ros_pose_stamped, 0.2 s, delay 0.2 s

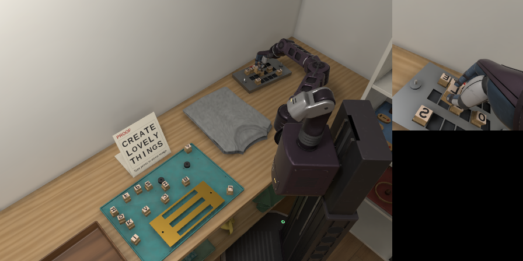R 101 -724 82, 23 15 -96, 55 -84 0, 6, tips 14 26 104, 13 51 106, 5 38 54, -9 35 48, -18 34 44. Base. Camera 384 696 1246, 1 -65 -76, -100 -3 1
pose: {position: {x: 0.1008, y: -0.7244, z: 0.0823}, orientation: {x: -0.949, y: -0.283, z: -0.131, w: 0.040}}
gripper: {position: 0.0064}
thumb: {thumb_x: 0.0142, thumb_y: 0.0256, thumb_z: 0.1045}
index: {index_x: 0.0128, index_y: 0.0515, index_z: 0.1060}
middle: {middle_x: 0.0054, middle_y: 0.0379, middle_z: 0.0539}
ring: {ring_x: -0.0088, ring_y: 0.0352, ring_z: 0.0480}
little: {little_x: -0.0182, little_y: 0.0341, little_z: 0.0440}
base: {forward: 0.0000, left: 0.0000, turn_left: 0.000}

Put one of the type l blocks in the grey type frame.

pose: {position: {x: 0.0998, y: -0.7230, z: 0.0615}, orientation: {x: -0.945, y: -0.301, z: -0.129, w: 0.017}}
gripper: {position: 0.0000}
thumb: {thumb_x: 0.0144, thumb_y: 0.0351, thumb_z: 0.1019}
index: {index_x: 0.0140, index_y: 0.0410, index_z: 0.1029}
middle: {middle_x: 0.0054, middle_y: 0.0379, middle_z: 0.0538}
ring: {ring_x: -0.0090, ring_y: 0.0354, ring_z: 0.0477}
little: {little_x: -0.0179, little_y: 0.0341, little_z: 0.0440}
